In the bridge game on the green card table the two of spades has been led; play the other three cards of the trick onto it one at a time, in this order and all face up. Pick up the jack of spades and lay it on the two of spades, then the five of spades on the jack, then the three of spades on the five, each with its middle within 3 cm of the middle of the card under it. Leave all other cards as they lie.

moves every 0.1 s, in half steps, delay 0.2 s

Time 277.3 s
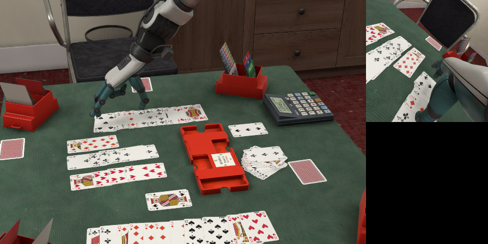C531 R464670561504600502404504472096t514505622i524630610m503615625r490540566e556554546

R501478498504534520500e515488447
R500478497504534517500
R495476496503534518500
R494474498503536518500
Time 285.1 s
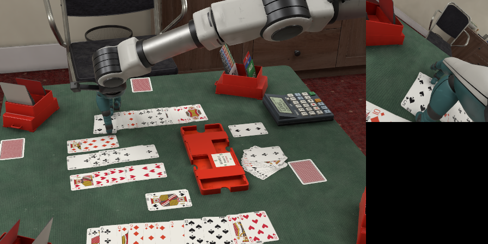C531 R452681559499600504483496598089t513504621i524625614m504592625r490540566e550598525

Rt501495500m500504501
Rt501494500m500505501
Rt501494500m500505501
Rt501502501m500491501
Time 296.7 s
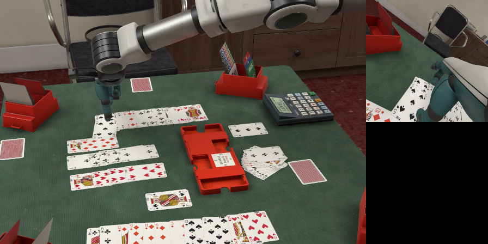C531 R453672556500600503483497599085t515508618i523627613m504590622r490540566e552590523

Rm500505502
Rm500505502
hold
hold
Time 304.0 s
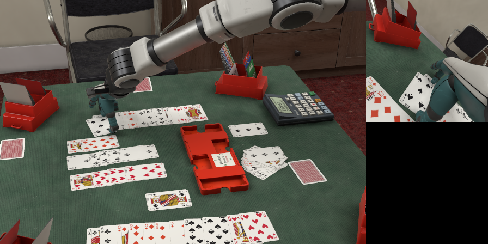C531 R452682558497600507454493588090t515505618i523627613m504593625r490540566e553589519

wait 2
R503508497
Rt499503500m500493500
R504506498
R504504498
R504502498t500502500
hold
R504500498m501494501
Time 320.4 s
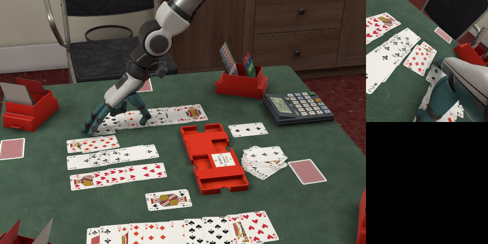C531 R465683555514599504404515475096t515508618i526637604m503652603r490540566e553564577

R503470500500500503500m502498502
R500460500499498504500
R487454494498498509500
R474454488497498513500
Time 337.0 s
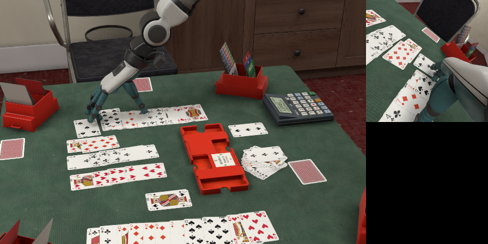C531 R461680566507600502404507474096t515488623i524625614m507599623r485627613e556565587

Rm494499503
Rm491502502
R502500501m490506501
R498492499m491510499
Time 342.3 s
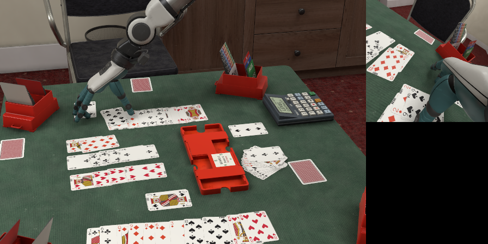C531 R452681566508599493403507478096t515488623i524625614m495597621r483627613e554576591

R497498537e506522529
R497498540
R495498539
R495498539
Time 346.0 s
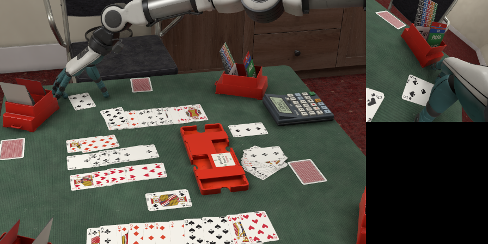C531 R433681593504600501402504481096t515488623i524625614m495597621r483627612e550605588

R517498502
R516498500
R517498502
R513496501
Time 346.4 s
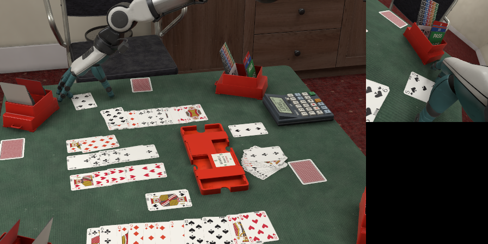C531 R437681593504600501402504481096t515488623i524625614m495597621r483628612e552598594

hold
hold
hold
R509498502
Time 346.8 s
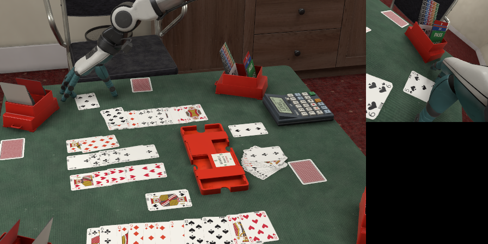C531 R438681594504600501402504481096t515488623i524625614m495597621r483628612e552595595

R513498503500502497500
R516496506
R514496505501500496500
R515496508
R513496503501500496500
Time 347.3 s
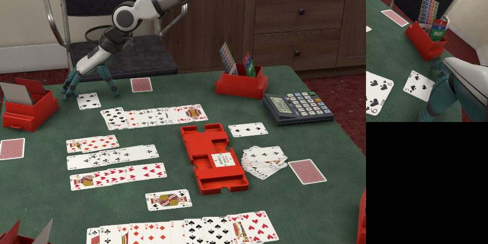C531 R441681595505600501402505481096t515488623i524625614m495597621r483628612e553593597

hold
R506498500
hold
hold
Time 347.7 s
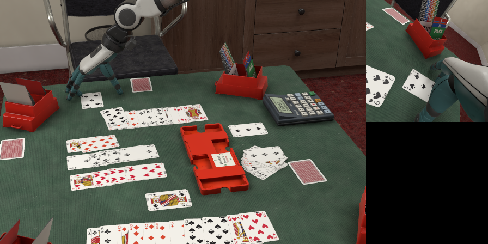C531 R442681596507600502402507481096t515488623i524625614m495597621r483628612e554592597

hold
R500492494
R498486490
R500484476
R503486466
R507494461
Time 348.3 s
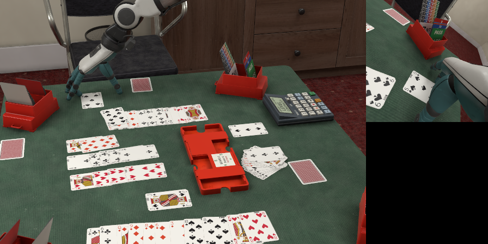C531 R442679593507600502402507481096t515488623i524625614m495596621r483627613e553590596

R508500467
R506504478
R505506488
R507504498
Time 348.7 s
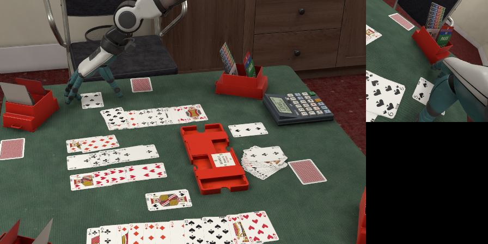C531 R442680587507600502402507481096t515488623i524625614m495596621r483627613e553587594

R511500502
R516498506
R517498507
R519498509e508494521
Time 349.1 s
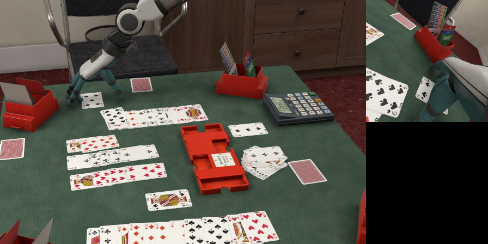C531 R444681588507600502402507481096t515488623i524625614m495597621r483627612e553586595

R522498509e508492521
R520498510
R520498507
R519498509
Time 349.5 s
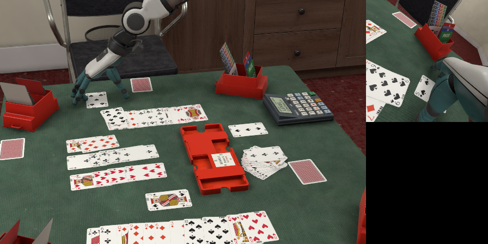C531 R448681590507600502402507481096t515488623i524625614m495597621r483628612e555582599

R519498509
R519498509
R520498507
R520498507
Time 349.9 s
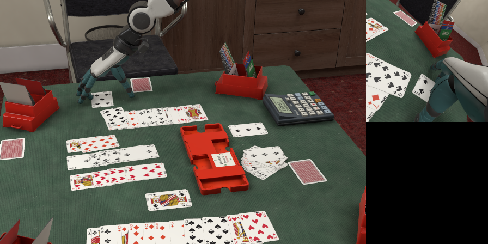C531 R451681591507600502402507481096t515488623i524625614m495597621r483628612e557579601

R517498507
R516498506
R514498505
R510498504
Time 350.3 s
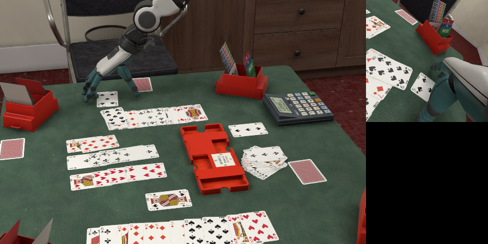C531 R455681593506600502402507481096t515488623i524625614m495597621r483628612e559577603

hold
hold
hold
R501490496
R499482492
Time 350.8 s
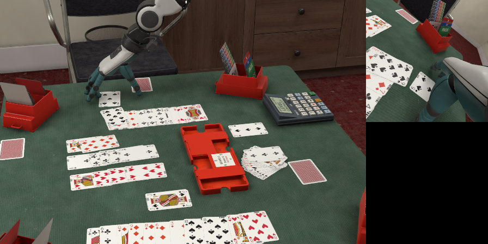C531 R455681594507600502402507481096t515488623i524625614m495597621r483628612e559576604

R502476480496500499500
R509476468493500499500
R524480457492500501500
R534486450492500501500
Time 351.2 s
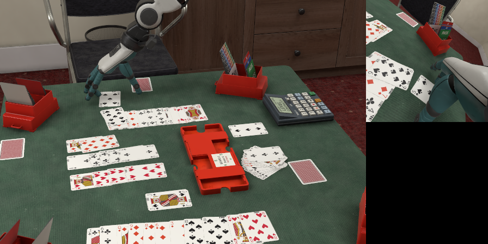C531 R456677589507600498402507481096t515488623i524625614m495596621r483627613e560573603

R535496457492502501500
R526502467493500499500
R516502482496500499500
hold
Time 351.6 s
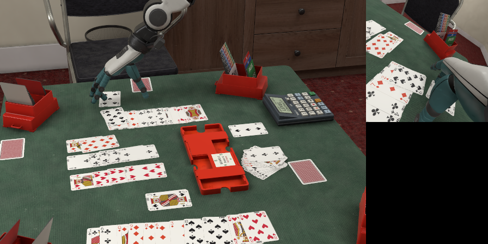C531 R462677581507600494402506481096t515488623i524625614m495596621r483627613e561568603

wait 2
Rm506503503
Rm508502503
Rm508503503
hold
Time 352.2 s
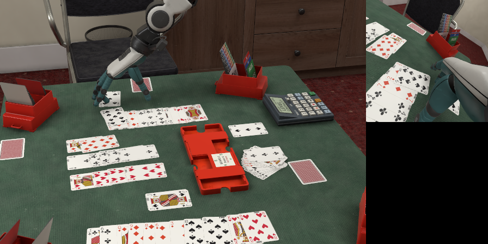C531 R462678581508599493402506481096t515488623i524625614m498598623r484627613e561568603

hold
hold
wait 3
R502502501
R502506504
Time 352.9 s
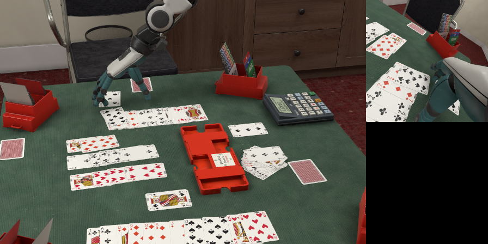C531 R462678581508599493402506481096t515488623i524625614m504600625r485627613e561568603

R502510504
R502508501
R503504503
R508500507
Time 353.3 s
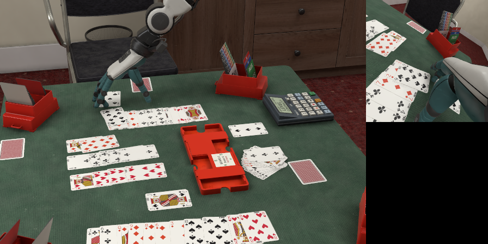C531 R462680581507599493402506481096t515488623i524625614m504600625r485627613e561570603

R512498511m500501501
R515498513m499500502
R518498513m499498502
R517500515m498495501
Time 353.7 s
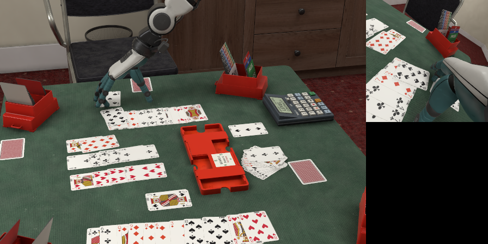C531 R464680584507600493402505481096t515488623i524625614m505603626r485627613e562569605

R512500516m498492500
R508500518m498490499
R505500518m499492499
R503500518m500496499
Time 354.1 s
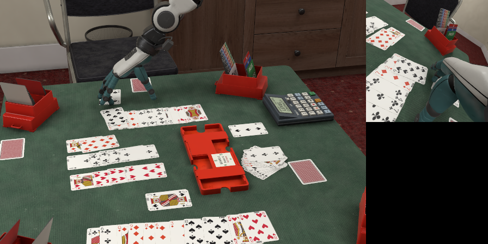C531 R466680587507600493402505481096t515488623i524625614m503597625r485627613e564568608

R500498518m501503500
R498498517m503510501
R500498516m504512500
R499498513m503513499
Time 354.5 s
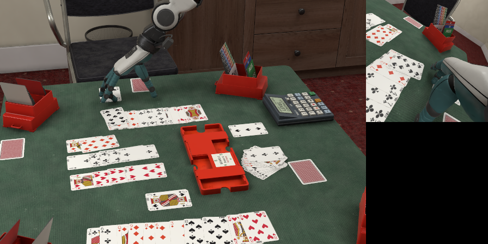C531 R465680591507599493402506481096t515488623i524625614m504596625r485627613e565570611

Rm501512499
R500498503m497507500
Rm494498502
Rm494494502
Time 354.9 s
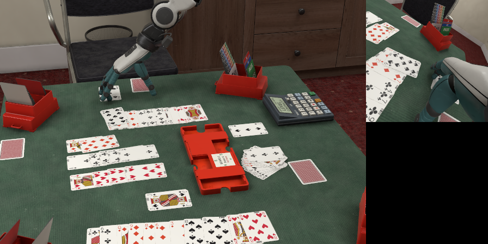C531 R465680593507599493402506481096t515488623i524625614m506610624r485627613e565571612

hold
hold
hold
hold
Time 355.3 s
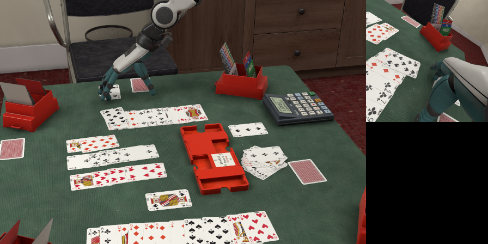C531 R465680593507600493402505481096t515488623i524625614m501607625r485627613e565571612

R505500504
R503500508
R504500514
R502500515
R503500518
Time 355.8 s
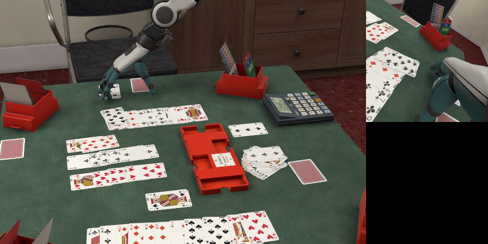C531 R465680595507600493402505481096t515488623i524625614m502606625r485627613e566572613

R500500518
R498500520
R500500518
R500500518
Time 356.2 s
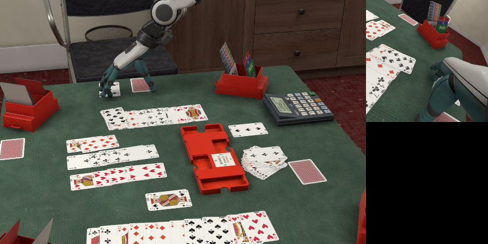C531 R464680598507600493402505481096t515488623i524625614m502605626r485627613e566573615

R500500518
R501500514
R501500511
R502500507
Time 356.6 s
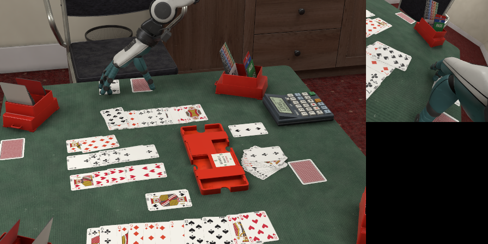C531 R464680602507600493402505481096t515488623i524625614m502605626r485627613e567575617

R502500504
hold
hold
R502500504
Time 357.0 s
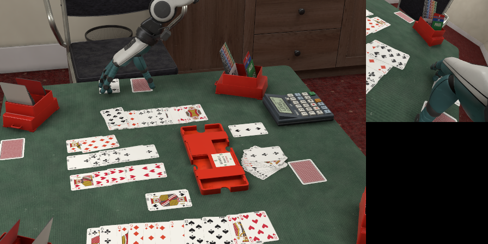C531 R464680603507600493402505481096t515488623i524625614m502605626r485627613e567576617

R502498510
R502498513
R502500513
R501500514
R501498514
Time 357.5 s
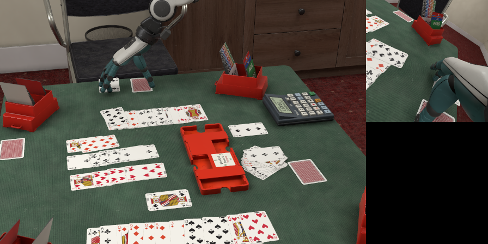C531 R463680605507600493402505481096t515488623i524625614m502605626r485627613e568577618

R499498513
R501500511
R501500511
R501500508
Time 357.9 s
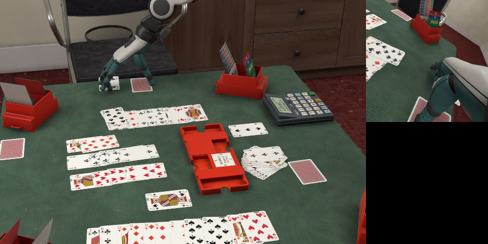C531 R463680608507600493402505481096t515488623i524625614m502605626r485627613e568578620

R500500506
hold
hold
hold
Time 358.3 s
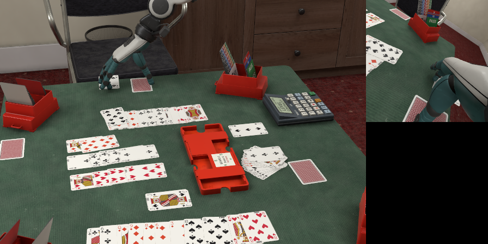C531 R463680609507600493402505481096t515488623i524625614m502604626r485627613e568579620

R503500503
R503500505
hold
R503498500
R503494497
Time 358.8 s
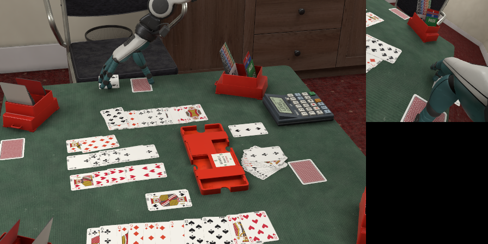C531 R463680610507600493402505481096t515488623i524625614m502605626r485627613e569579620

R504488495
R501478496m499498501
R496468499
R486462509503502503500
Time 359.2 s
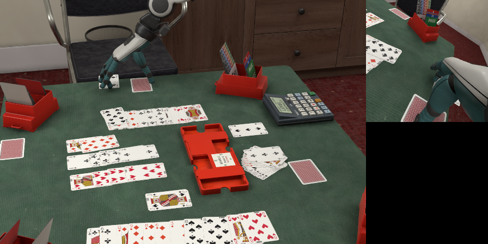C531 R463677609507599493402506481096t515488623i524625614m500603626r485627613e569578620

R475460523503502505500
R458468545506502508500
R445480563508504509500
R447490563508504509500
